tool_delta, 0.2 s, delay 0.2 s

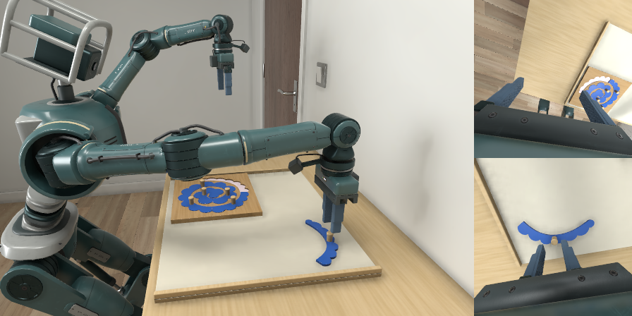R 198 396 623, 0 100 -1, -16 1 99, 32. L -48 186 1162, 0 100 0, 25 0 -97, 110. Base. Camera 460, -1 36 93, 100 3 0

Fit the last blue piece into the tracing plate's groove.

R500503531500500500500 L500500500
